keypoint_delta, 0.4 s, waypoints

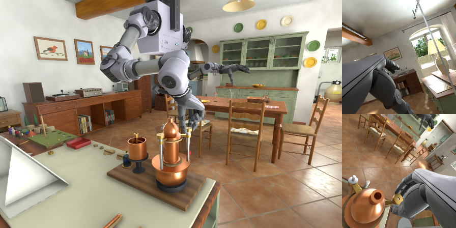R 60 204 586, 0 100 -1, 63 0 78, 25, tips 15 27 125, 22 67 126, 5 66 126, -11 40 66, -27 37 59. L 457 41 1125, 42 71 -57, -71 65 28, 96, tips 15 12 123, 26 -105 124, 5 -106 125, -16 -106 122, -40 -102 103. Base. Camera 467, 0 25 97, 100 1 0

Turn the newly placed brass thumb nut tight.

R502499501517500512480500491t500508498i500495499m500495499r500500500l500500500 L500500500500500501500500500 B500500500
